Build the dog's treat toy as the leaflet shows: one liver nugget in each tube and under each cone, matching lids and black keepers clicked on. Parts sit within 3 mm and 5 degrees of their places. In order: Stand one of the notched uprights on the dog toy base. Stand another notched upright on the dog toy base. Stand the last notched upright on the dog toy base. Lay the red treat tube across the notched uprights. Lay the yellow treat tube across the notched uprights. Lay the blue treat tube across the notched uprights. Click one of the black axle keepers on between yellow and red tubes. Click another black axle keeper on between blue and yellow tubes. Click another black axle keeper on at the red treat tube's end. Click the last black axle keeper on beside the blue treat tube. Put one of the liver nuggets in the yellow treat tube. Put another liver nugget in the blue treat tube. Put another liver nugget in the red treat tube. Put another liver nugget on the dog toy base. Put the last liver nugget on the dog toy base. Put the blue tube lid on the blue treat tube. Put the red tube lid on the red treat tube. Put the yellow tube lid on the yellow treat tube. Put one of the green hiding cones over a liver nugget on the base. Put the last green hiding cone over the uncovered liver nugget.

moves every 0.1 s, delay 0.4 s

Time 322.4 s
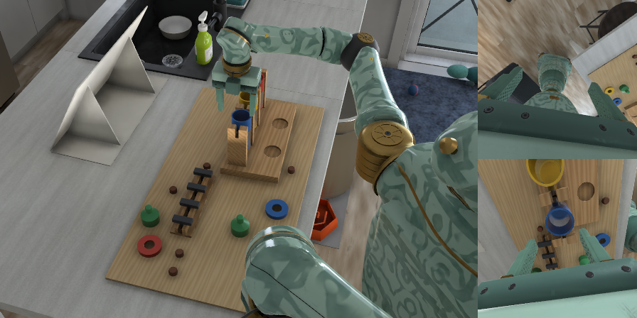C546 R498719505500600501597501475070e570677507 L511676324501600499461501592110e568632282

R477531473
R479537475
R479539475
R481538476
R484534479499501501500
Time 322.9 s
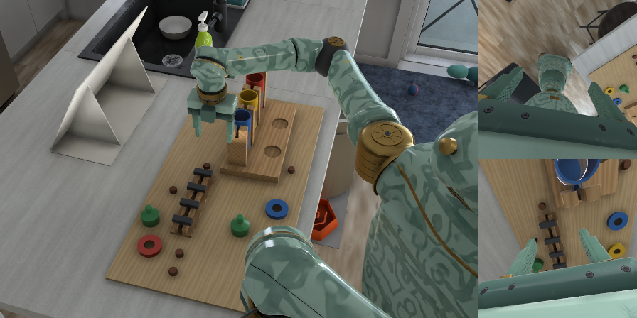C546 R484728488500600502597500474070e555679505 L510676324501600499461501592110e568632282

R489526486
R494518493
R498510498
hold
hold
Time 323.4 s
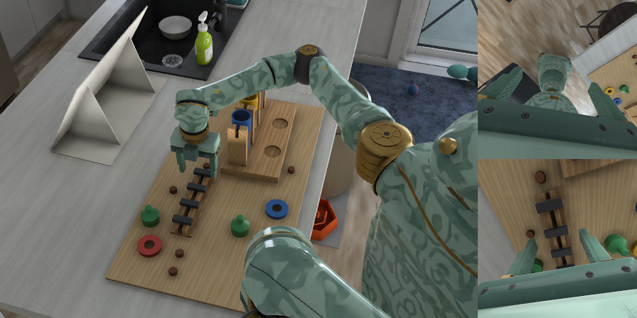C546 R474747476500600501596500473070e541681501 L510676324501600499461501592110e568632282

hold
R501504501
R501510501
R501515501
R501516500
R500513500
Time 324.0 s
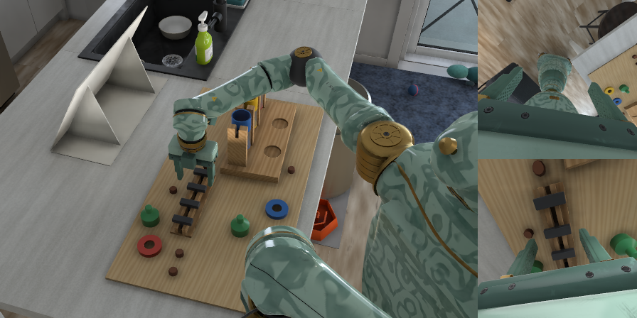C546 R473751475500600501596501473070e539682500 L511676324501600500461501592110e568632282

R500509500
R501505500
hold
hold
R500499500501500500466
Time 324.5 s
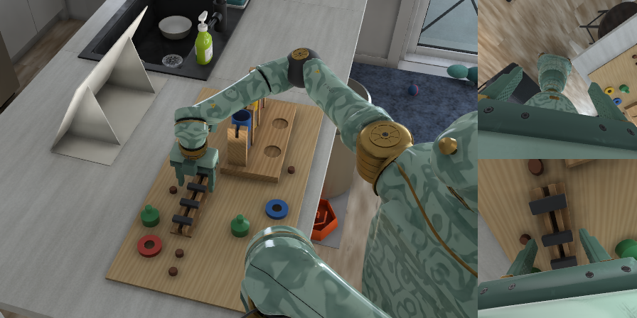C546 R473758475500600501596501473070e538682500 L511676324501600500461501592110e568632282

hold
R500499500500500500500
hold
hold
hold
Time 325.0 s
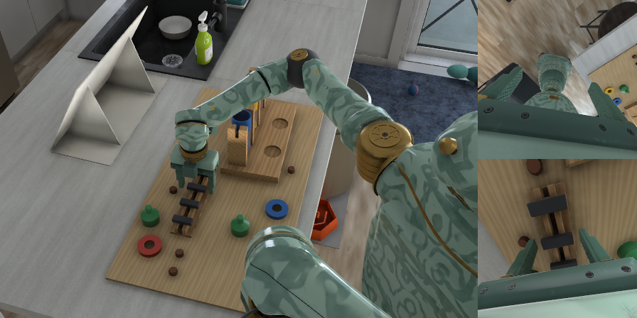C546 R473759475500600501596501473061e537682500 L511676324501600500461501592110e568632282

R500489500
R501478501
R505468506
R508463513
R512457520
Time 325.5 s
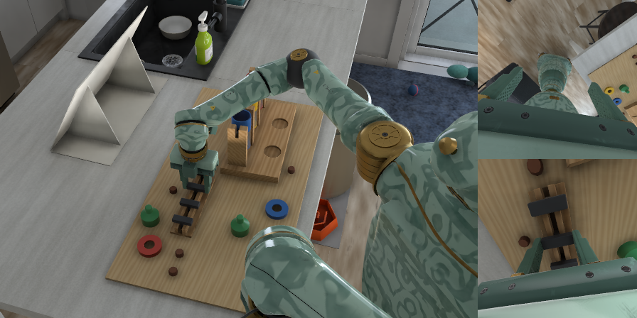C546 R473759475500600501596501473049e537682500 L511676324501600500461501592110e568632282

R514454524
R516453526500499499500
R516454527
R518460531e520495505
R520467536
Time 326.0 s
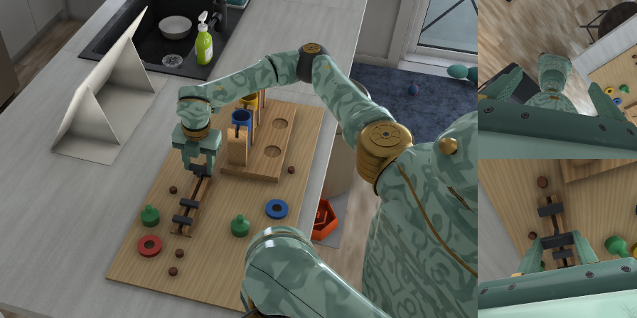C546 R476743480499600501596501473049e544680502 L511676324501600500461501592110e568632282

R523476540
R525483543500499500500
R526490546
R527493548e525493501
R527495549501499499500e521494500
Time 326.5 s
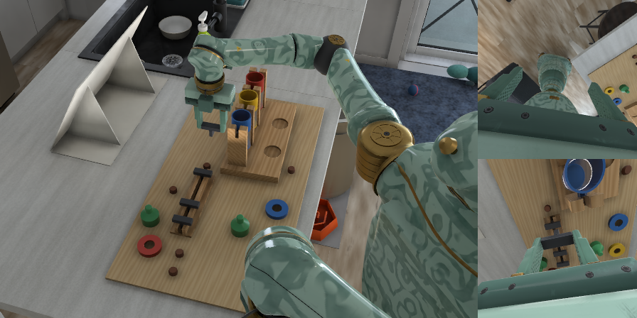C546 R485721495499600501597501474049e555677505 L510676324501600500461501592110e567632282

R527495549e517494500
R526495548e515493499
R525496546e510494499
R519501535
R512506522
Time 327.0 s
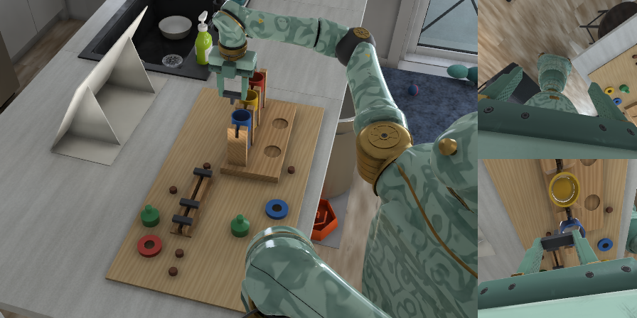C546 R498716519500600501597500475049e568673506 L511676324501600500461501592110e568633282

R507511512
R504512507
R502508503500499500500
hold
hold
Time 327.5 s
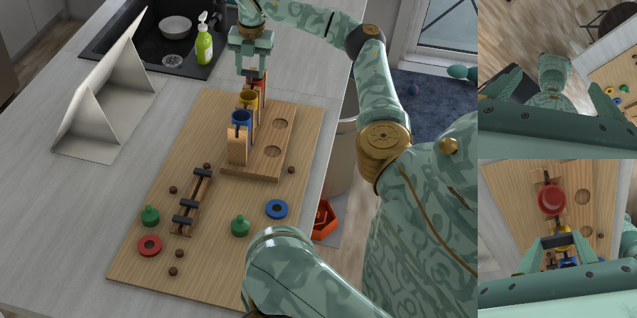C546 R509715539501600501597500476049e573670506 L511676324501600500461501592110e568633282

hold
R500504499
R499508499
R499508499
R500506499
R500508499
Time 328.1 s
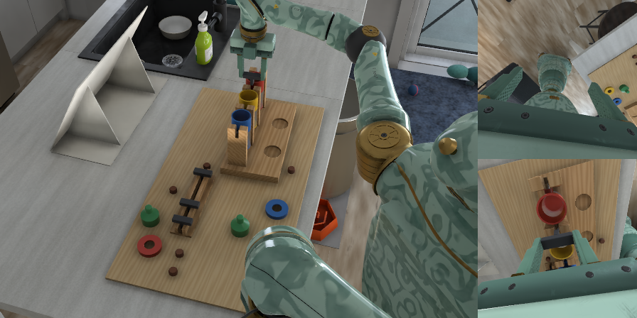C546 R510719541501600501597500477049e573672506 L511676324501600500461501592110e568633282

R500511500
R500508500
hold
hold
hold
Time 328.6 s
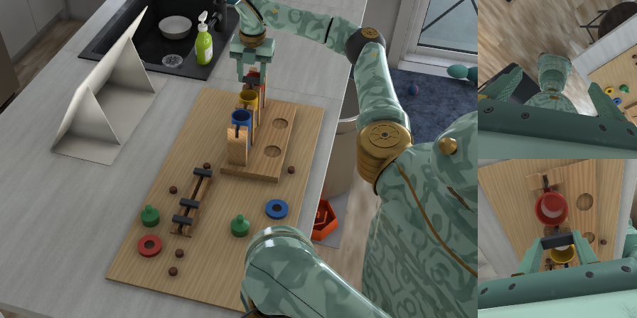C546 R510723540501600501597500477049e574673507 L511676324501600500461501592110e568633282

R501504500
R501508500
R500510500
R500509500500501500500e501507500
R500510501e499509501
R500508501e501505500
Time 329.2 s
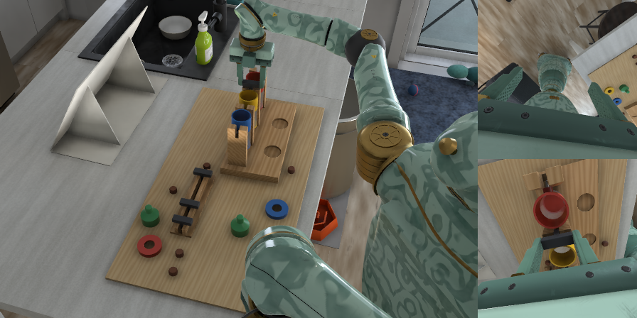C546 R510726540501600501597500477049e574674507 L511676324501600500461501592110e568633282

R500504501e501501500
R500500501
R500497501
R500495500
R500494499
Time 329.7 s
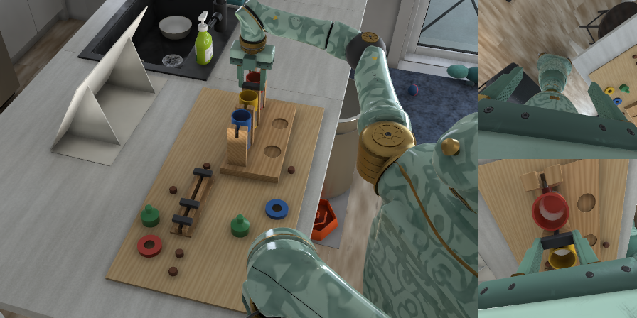C546 R510727540500600502597500476049e574676507 L511676324501600500461500592110e567632282

hold
hold
hold
R500501500
R500503500500500501512
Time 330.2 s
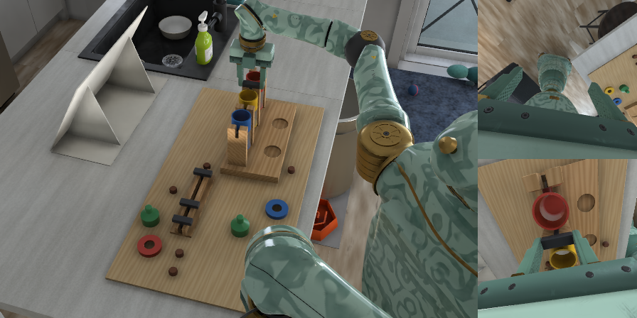C546 R510726541501600502597500476049e574675507 L511676324501600499461501592110e567632282

R501503499
hold
hold
hold
hold
